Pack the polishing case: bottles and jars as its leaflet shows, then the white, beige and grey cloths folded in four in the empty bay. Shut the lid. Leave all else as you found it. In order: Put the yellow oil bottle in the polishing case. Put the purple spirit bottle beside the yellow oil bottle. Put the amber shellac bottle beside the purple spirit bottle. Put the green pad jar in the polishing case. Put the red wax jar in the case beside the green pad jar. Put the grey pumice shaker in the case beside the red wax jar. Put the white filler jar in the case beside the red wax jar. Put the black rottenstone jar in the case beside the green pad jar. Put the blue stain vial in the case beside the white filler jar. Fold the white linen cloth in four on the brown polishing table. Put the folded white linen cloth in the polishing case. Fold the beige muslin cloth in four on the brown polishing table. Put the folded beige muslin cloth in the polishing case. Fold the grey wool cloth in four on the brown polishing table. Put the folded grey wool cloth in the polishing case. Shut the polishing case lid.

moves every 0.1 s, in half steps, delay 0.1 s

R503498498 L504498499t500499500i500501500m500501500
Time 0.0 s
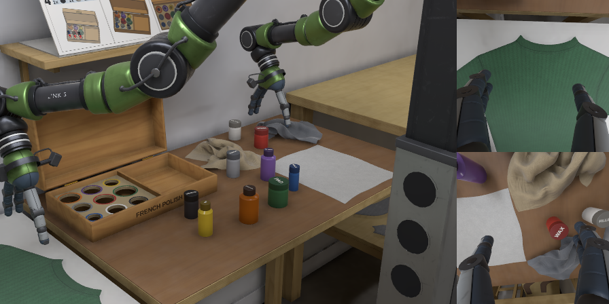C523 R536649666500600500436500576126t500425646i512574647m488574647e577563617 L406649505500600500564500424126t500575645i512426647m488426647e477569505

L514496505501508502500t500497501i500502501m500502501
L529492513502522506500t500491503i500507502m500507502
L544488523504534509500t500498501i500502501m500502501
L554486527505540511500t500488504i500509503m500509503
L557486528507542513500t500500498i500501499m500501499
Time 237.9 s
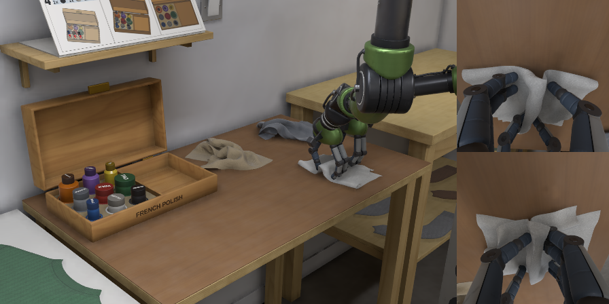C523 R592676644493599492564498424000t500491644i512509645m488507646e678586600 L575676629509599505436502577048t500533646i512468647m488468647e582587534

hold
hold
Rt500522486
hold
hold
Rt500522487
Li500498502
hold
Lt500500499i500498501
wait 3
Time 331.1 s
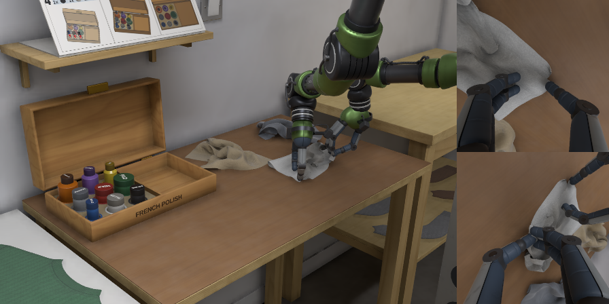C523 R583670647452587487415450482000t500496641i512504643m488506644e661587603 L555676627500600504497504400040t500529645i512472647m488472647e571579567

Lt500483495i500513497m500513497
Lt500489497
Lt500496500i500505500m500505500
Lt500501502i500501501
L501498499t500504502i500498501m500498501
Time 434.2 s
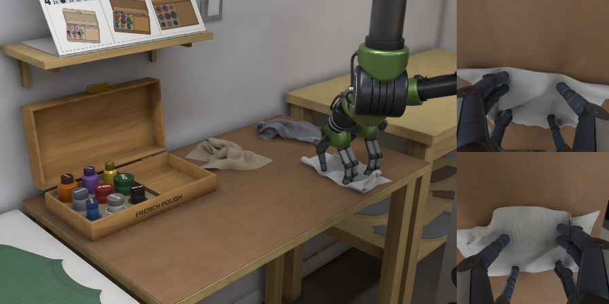C523 R598676638492599492558498419074t500454646i512545647m488545647e682585591 L580676625510599504442502581075t500547646i512455646m488454647e578587528

Rt500517497i500484498 Lt500485498i500513499m500513499
Rt500509499i500488499m500490499 Li500510499m500510499
R500500500 Li500506500
Rt500497502i500500501m500500501 Lt500501500i500501500m500501500
Rt500489502i500508502m500508501 Lt500508502i500494501m500494501
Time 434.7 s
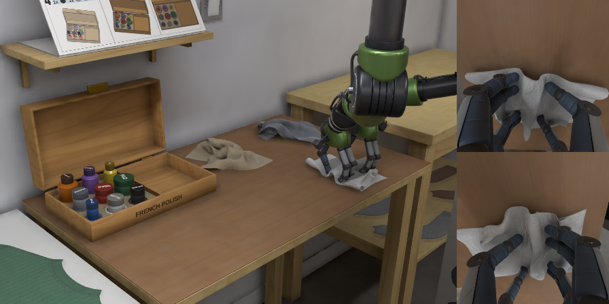C523 R598676637493599492558498419033t500476643i512526645m488527645e682585591 L580676624510599504442503581040t500528644i512471645m488471646e578587528

Rt500485502i500513502m500512501 Lt500512502i500490501m500490501
Rt500488501i500513501 Li500491501m500491501
Ri500512501 Lt500507500i500493500
Rt500496500i500510500m500503500 Lt500505500i500497500
Ri500508500 Lt500504500
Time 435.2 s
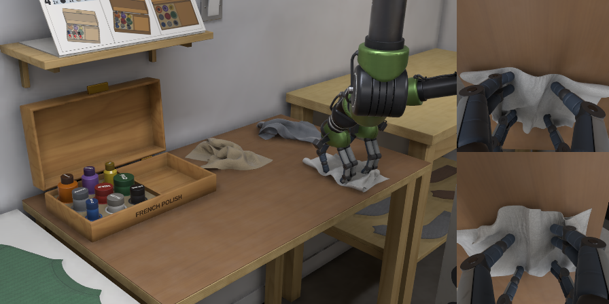C523 R598676638493599492558498419059t500461645i512537646m488537646e682585591 L580676624510599504442502581060t500539645i512462647m488462647e578587528

Rt500501500i500502500m500499500 Lt500501500
Rt500507499i500493500m500495500 Lt500492499i500506499m500506499
Rt500515498i500486499m500489499 Lt500483497i500512498m500512498
Rt500522495i500480498m500484497 Lt500475495i500518497m500518497
Rt500515497m500487498 Lt500483497
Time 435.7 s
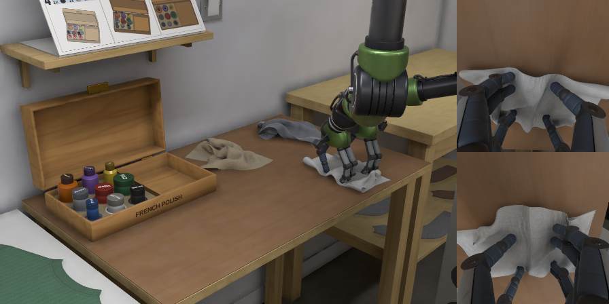C523 R598676638493599492558498419052t500467645i512537646m488534646e682585591 L580676624510599504442503581051t500534644i512466646m488466646e578587528

Rt500507498i500492499m500493499 Lt500492499i500507500m500507499
Rt500495502i500502501m500503501 Lt500505502i500497501m500497501
Rt500487504i500509502m500510502 Lt500514504i500490503m500490503
Rt500485503i500511502m500511502 Lt500516503i500489502m500488502
Rt500490502i500510502 Lt500511502
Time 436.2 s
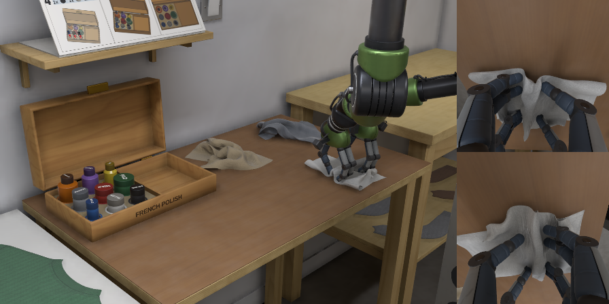C523 R598676638492599492558498419034t500475644i512525645m488526645e682585591 L580676624510599504442503581032t500524643i512474645m488475645e578587528

Rt500495501i500509502 Lt500507501i500495501
Ri500508501 Li500496500
Lt500503500i500498500
Rt500503499i500499500m500498500 Lt500497500i500503500m500502500
Rt500509498i500491499m500493499 Lt500490498i500509499m500507499
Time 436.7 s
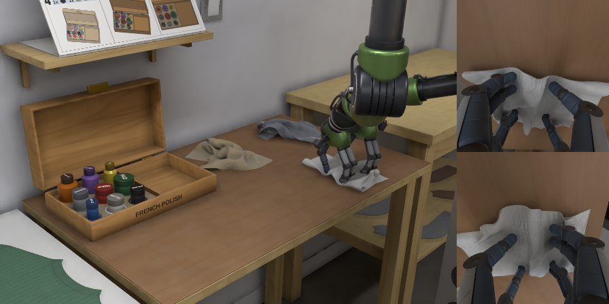C523 R598676638493599492558498419052t500465646i512535646m488533646e682585591 L580676624510599504442502581052t500535645i512466646m488466646e578587528

Rt500516496i500485498m500488498 Lt500482496i500514498m500513498
Rt500517495i500484497m500487497 Lt500481495i500515497m500515497
Rt500515496i500485497m500487497 Lt500486497i500512498m500512498
Rt500507499i500492499m500493499 Lt500495500m500506500
Rt500500502i500497501m500498501 Lt500500502i500503501
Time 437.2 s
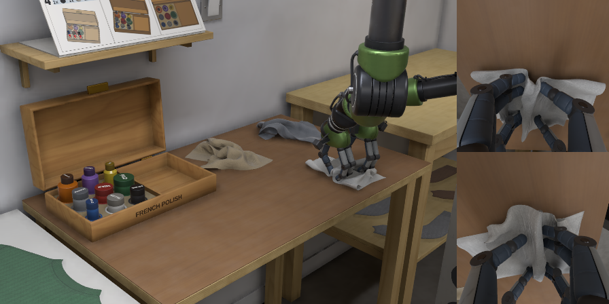C523 R598676638493599492558498419018t500484641i512519644m488519644e682585591 L580676624510599504442503581017t500515641i512481644m488481644e578587528

Rt500497503i500501502 Lt500503502i500500501m500500501
R501498499t500493503i500505502m500504502 L501498499t500506502i500496501m500496501
Rt500490503i500509502m500508502 Lt500510503i500492502m500492502
R501498499t500490502i500510502m500508502 Lt500510503i500491502m500492502
Ri500509502 Lt500507501
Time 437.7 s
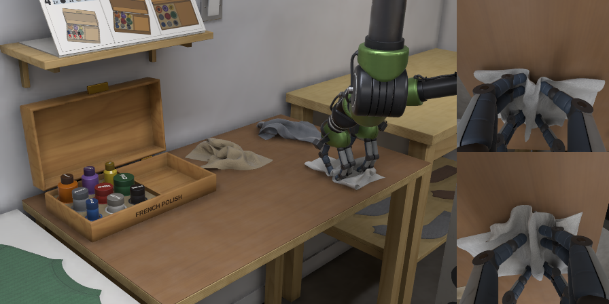C523 R598676638492599492558498419023t500480644i512519645m488520646e682585591 L580676625510599504442503581023t500520644i512480646m488480645e578587528

Ri500507502 Lt500504500
Ri500506501 Lt500503500i500498500
Lm500499500
Rt500503500i500498500m500497500 Lt500498499i500502499m500503499
Rt500510497i500491498m500492498 Lt500491498i500508498m500507498
Rt500517495i500486497m500486496 Lt500485496i500513497m500512497
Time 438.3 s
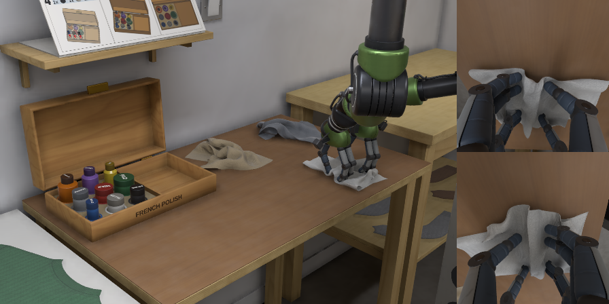C523 R598676638493599492558498419035t500474645i512527646m488525647e682585591 L580676625510599504442503581035t500527645i512475646m488475647e578587528

Rt500516494i500485496m500486496 L500498500t500483494i500513496m500513496
R499498499t500513495i500487496m500488496 Lt500482493i500515496m500515496
Rt500490505i500506503m500507503 Lt500491497i500509498m500509498
Rt500488506i500508504m500507504 Lt500498501i500504500m500504500
R501498499m500508504 L500498497t500501502i500501501m500501501
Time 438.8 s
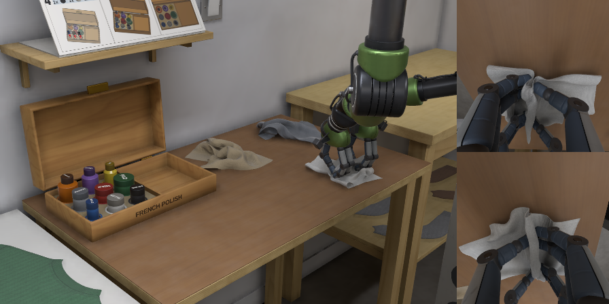C523 R598676638493599492558498419004t500490640i512511643m488511643e682585591 L580675625510599504442503581001t500508639i512490643m488490643e578587528

Rt500499502i500500501m500500501 Lt500499501i500502500
R501498499t500507498i500495499m500495498 Lt500498500i500503500m500502500
Rt500516493i500488496m500487495 L501498499t500498500i500502500m500502500
Rt500520491i500485494m500484494 Lt500500501i500500501m500501501
Rt500516493i500487495m500487495 Li500501500m500501500
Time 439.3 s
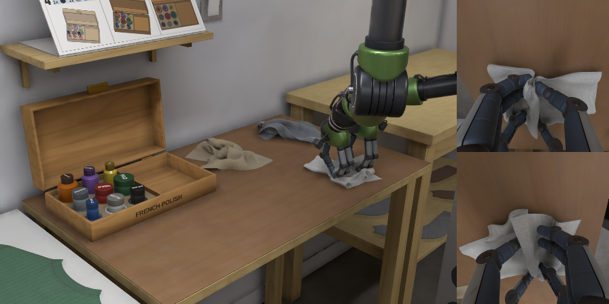C523 R598676638492599492558498419008t500488643i512513645m488512645e683585591 L580675625510599504442503581002t500510642i512490644m488490644e578587528

Ri500489496m500490496 Lt500494498i500506498m500506498
Rt500515493i500487495m500487495 Lt500489496i500509497m500509497
Rt500518490i500484493m500484493 Lt500482490i500515493m500515493
R501498499t500519489i500484493m500483493 Lt500480488i500517492m500516492
Rt500520489m500483492 Lt500479488i500519492m500517492
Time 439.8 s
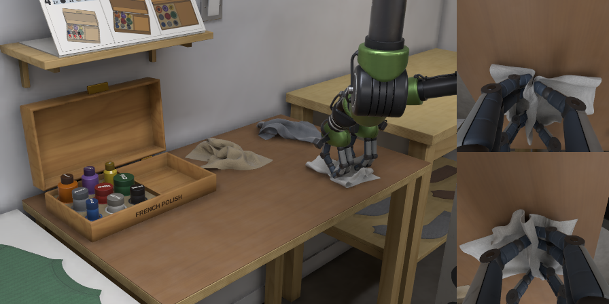C523 R598675638492599492558498419000t500493641i512508643m488509644e683585591 L580675625510599504442503581000t500508642i512491645m488492644e578587528

Lt500479488i500519491m500517492
Ri500484493m500483492
Rm500482492
Rt500520488i500484492
hold
Rt500521488i500484492
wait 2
Rt500519490i500486494m500484493 Lt500481489i500517492m500515493
R500502500t500509496i500494498m500493497 Lt500491496i500508497m500507498
Rt500494502i500506502m500505501 Lt500505502i500495501m500494502
Rt500489503i500510502m500509502 Lt500510503i500491502m500490502
Rt500488503i500511502m500510502 L501502499t500512503i500490502m500489502
Rt500492502m500506501 Li500494501m500493501
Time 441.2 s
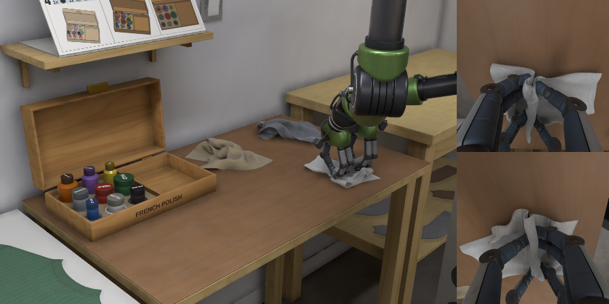C523 R598676638493599492558498419006t500488643i512511645m488512645e682585591 L580675625510599504442503581007t500512644i512488646m488488646e578587528

Rt500498501i500503501 Lt500503501m500498501
R501500499
Rt500498500i500503500m500503500 Lt500501500i500497500m500498500
hold
Rm500502500 Li500498500
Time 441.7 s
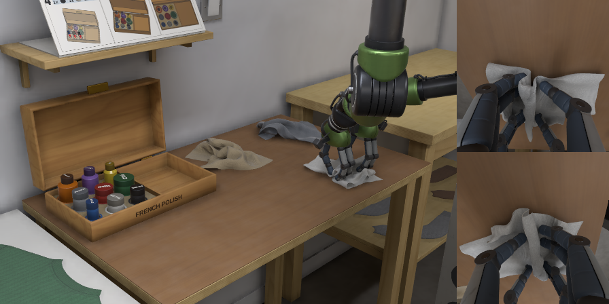C523 R598676638492599492558498419020t500481646i512518646m488518646e682585591 L580675625510599504442503581021t500520646i512482647m488482647e578587528

Ri500503500 Lt500501500
Rt500496500i500505500m500503500 Lt500503500i500497500m500497500
R500502500t500495500 L501500499t500503500
Ri500504501
Rt500497500i500503501
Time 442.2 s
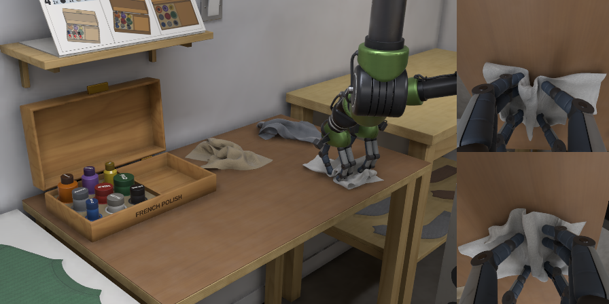C523 R598676638492599492558498419029t500476645i512523646m488522646e682585591 L581675625510599504442503581028t500523645i512478646m488478647e578587528

Rt500495500i500506501m500503500 Lt500503500i500496500m500497500
R501502499t500495500 L501502499t500503500
Ri500506501 Li500496500
Rt500498501
Rt500496501i500507501m500503500 Lt500505500i500494500m500497500
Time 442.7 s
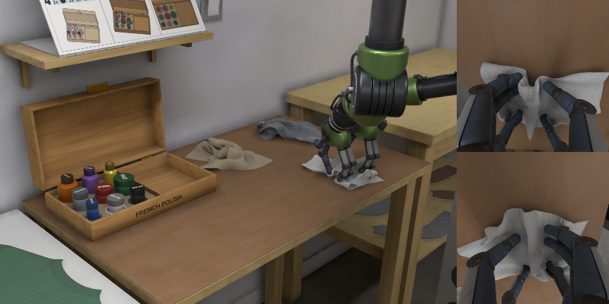C523 R598676638493599492558498419038t500471645i512526646m488525646e682585591 L581676625510599504442502581033t500525645i512475646m488475647e578587529

hold
Lt500505501
Li500497501
Rt500495500i500506500m500503500 Lt500506501i500495501m500497500
R503504500i500506500 Lt500506500i500498500
Lt500506500i500499500
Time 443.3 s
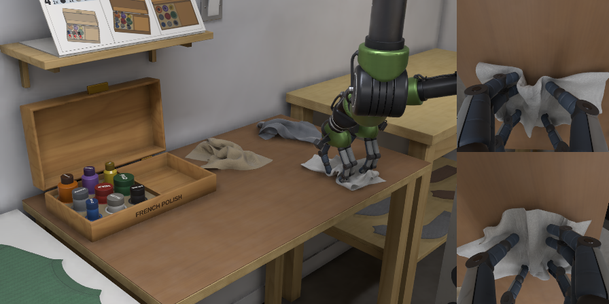C523 R598676638492599492558498419045t500468646i512531647m488528647e682585591 L581676625510599504442502581042t500530646i512469647m488472647e578587529

hold
Rt500495500i500505500m500503500 Lt500506500i500497500m500497500
Li500496500
Rt500493500i500507500m500505500 L503500500t500507500i500493500m500495500
Li500494500
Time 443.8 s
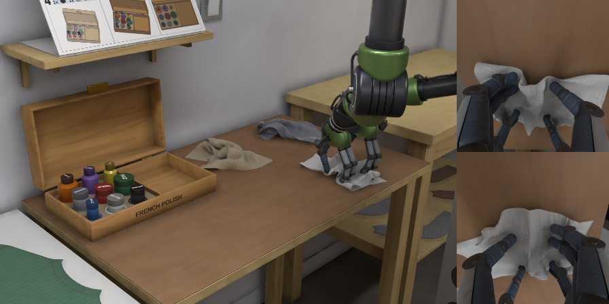C523 R598676638492599492558498419053t500464645i512536646m488532647e682585591 L581676624510599504442502581052t500537645i512467646m488468647e578587529

Rt500492500i500508500m500506500 Lt500507500i500492500m500494500
Li500496500
R501502501t500492500i500508501m500506500 Lt500506499i500497500m500494500
Rt500493500m500504500
Rt500492500i500507500m500505500 Lt500504500i500497500m500495500
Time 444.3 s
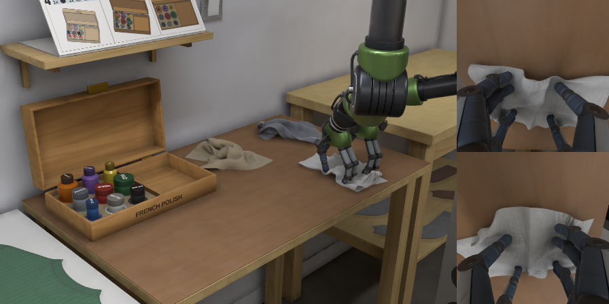C523 R598676638492599492558498419068t500456645i512543646m488539647e682585591 L581676625510599504442502581068t500545645i512459646m488461647e578587529

Ri500506500 Lt500499501
Rt500494500i500508500m500505500 L501500499t500501501i500494500m500495500
Rm500504500 Li500494500
Rt500497500 Li500496500
Rt500505500i500497500m500495500 Li500499500
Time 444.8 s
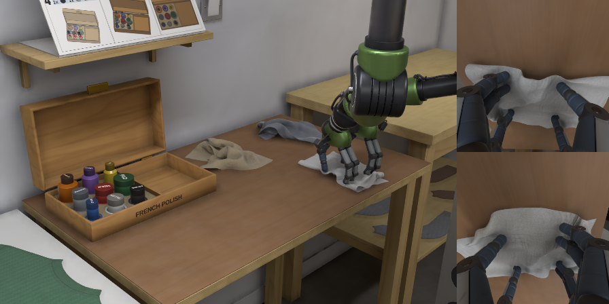C523 R598676639493599492558498419084t500447645i512551647m488545647e682585591 L581676625510599504442502581076t500548646i512454646m488455647e578587529

Rt500516500i500489500m500488499
Rt500526498i500480499m500481498 Lt500499500
Rt500519499i500484500m500487499 Lt500503500i500498500m500497500
R501502499t500502500i500497500m500502501 L503500500
Rt500485501i500510500m500516501 Lt500504500m500497500
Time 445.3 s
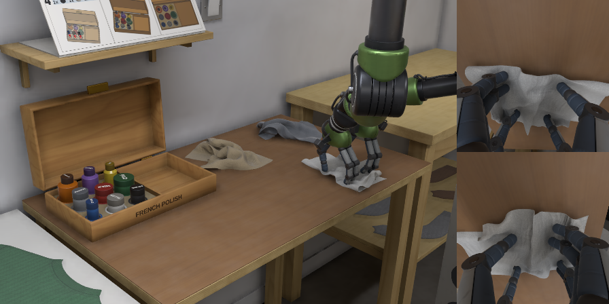C523 R599676638493599492558498419048t500468644i512537646m488530645e682585591 L581676625510599504442502581078t500548646i512453646m488454647e578587529

Rt500481501i500513501m500519501
Rt500483500i500513500 L500500500
R501502499t500488500i500509500
Rt500492500i500507500
hold
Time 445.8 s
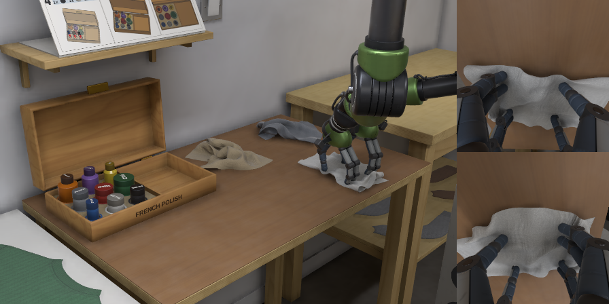C523 R599676639493599492558498419083t500448645i512549646m488548647e682585591 L581676625510599504442502581083t500551646i512451646m488451647e578587529

Rt500494499i500507500m500503500 Lt500503499i500497500m500497499
Rt500496499
Lt500503500m500498500
Rt500503501i500498500m500497500 Lt500501500
Rt500511501i500492500m500492500 Lt500499500
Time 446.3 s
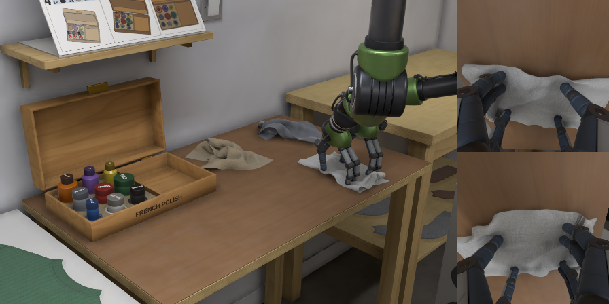C523 R599676639493599492558498419094t500442645i512555647m488551647e682585591 L581676625510599504442503581088t500554645i512449646m488449646e578587529

Rt500518501i500486500m500488500 Lt500499500
Rt500518500i500486500m500488500
Ri500489500m500491499
R501498499t500508499i500491500m500492499 L501494499
R501490499i500492500m500494500 L501488499
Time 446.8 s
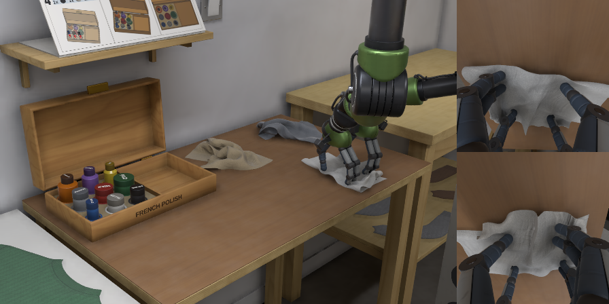C523 R599676639492599492558498419063t500460646i512542646m488538647e682585591 L581676625510599504442503581088t500554645i512449646m488448647e578587529

R500480500t500503500m500495500 L500478500
R499468501t500502500i500496500m500496500 L499468501
R496462504t500492500i500508500m500511500 L496462504
R495458506t500483500i500517500m500520500 L493458507
R493464507t500484500i500517500m500519500 L493466507
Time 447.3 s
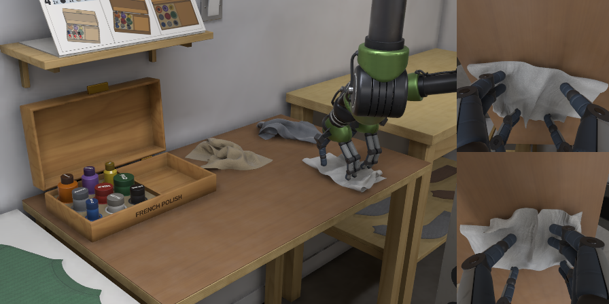C523 R598672639492599492558498419054t500463645i512535647m488533646e683584590 L581671625510599504442503581088t500554645i512449646m488448647e578587527

Rt500490500 L496478504
Ri500504500 L499490501
hold
hold
hold
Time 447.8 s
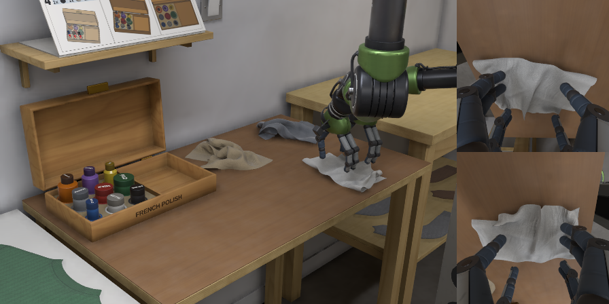C523 R597667640493599492558498419087t500447645i512552647m488552646e683584590 L580667626510599504442503581088t500554645i512449646m488448647e578587527

R499508499t500503500i500499500m500498500 L496508502t500496500i500502500m500502500
R497520500499500499500t500510500i500494500m500493500 L493520505t500489500i500507500m500507500
R497534500t500503500i500498500m500497500 L492534506t500496500i500503500m500502500
R497540500t500511500i500491500m500490500 L496540504t500489500i500509500m500509500
R499540499t500498500i500499500m500501500 L497540500t500503500i500499500m500499500
R499532499t500497500m500502500 L500532500m500499500
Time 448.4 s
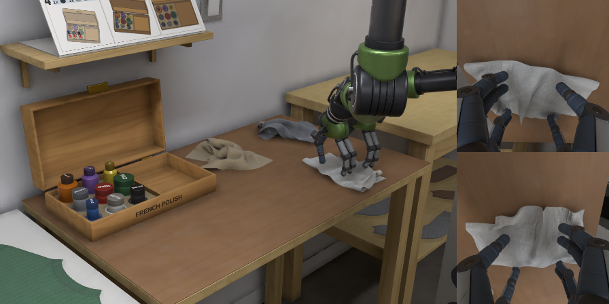C523 R597672640493599491558497419076t500454645i512548647m488546646e681585591 L579671627510599504442503581075t500546645i512454646m488453647e578587530

R501520499 L500520497
Lt500502500
Rt500498500i500501500
hold
Rt500498500 L500500500
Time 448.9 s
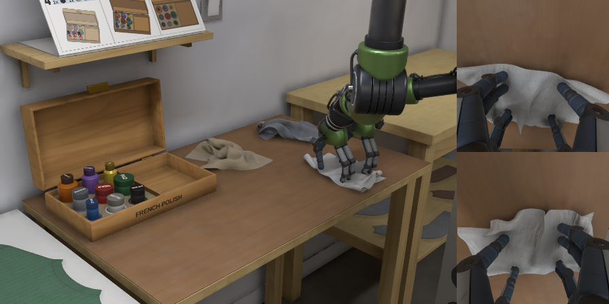C523 R597676641493599492558497419078t500452645i512547647m488548646e680585592 L579676627510599504442502581079t500549645i512452646m488453647e578587531

Rt500503500i500498500m500498500 Lt500496500i500503500m500502500
Rt500508500i500495500m500494500 Lt500490500i500507500m500507500
Rt500513500i500491500m500490500 Lt500485500i500511500m500511500
Rt500513500i500490500m500491500 Lt500487499i500510499m500510499
Rt500512499i500489500m500490500 Lt500491499i500509499m500508499
